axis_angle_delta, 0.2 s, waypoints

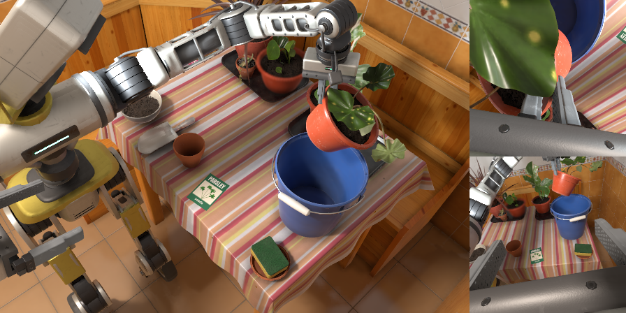R 344 -65 537, -5 96 -27, 100 6 6, 110. L 374 547 409, 8 6 -100, -85 -52 -10, 13. Camera 753 -64 1077, -46 40 -79, 65 76 1

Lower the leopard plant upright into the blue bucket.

right position: -0.1 -0.1 0.0; rotation: 0.83 -0.51 -0.21 0.1
left position: -0.1 -4.1 0.7; rotation: -0.17 -0.64 -0.75 1.0; gripper: 0.0
